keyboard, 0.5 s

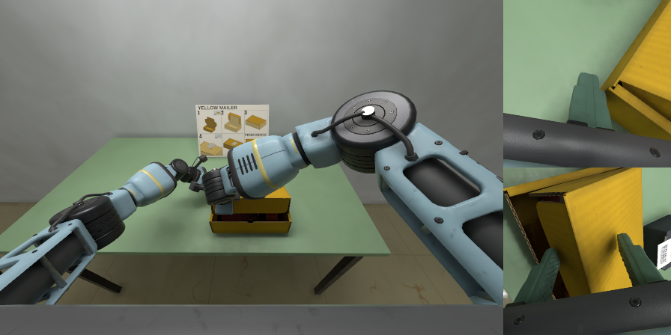R -80 481 366, -1 87 49, -2 -49 87, 65. L -155 583 540, 65 69 32, 44 0 -90, 0. Base. Head 0 42. Camera 1439, 0 67 74, 100 0 0

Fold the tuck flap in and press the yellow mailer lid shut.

R> f29 s10 i12 x1
